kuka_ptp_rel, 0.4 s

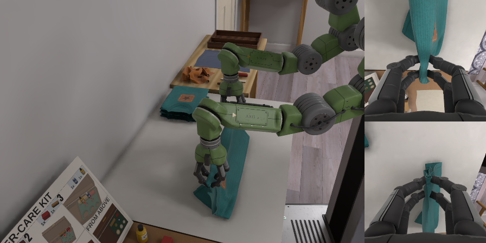R joints -11 -27 76 58 127 141 -28, 437 -118 145, -6 2 -100, -97 25 6, 2, tips 18 -1 147, 18 17 146, -18 12 146, -18 -5 147. L joints 10 -4 65 43 49 -133 24, 527 279 148, -3 1 -100, -97 26 3, 3, tips 19 10 144, 18 -10 144, -18 -11 144, -18 8 144. Torso joints 773. Base. Camera 538 1052 916, 8 -82 -57, -100 -6 -5

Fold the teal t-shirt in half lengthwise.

R: PTP_REL {A1 1.78, A2 7.32, A3 -6.71, A4 -3.79, A5 3.62, A6 -3.98, A7 1.62}
R: GRIP(0.0)
L: PTP_REL {A1 -1.14, A2 6.67, A3 -7.60, A4 -2.97, A5 -4.09, A6 5.84, A7 -2.65}
L: GRIP(0.0)
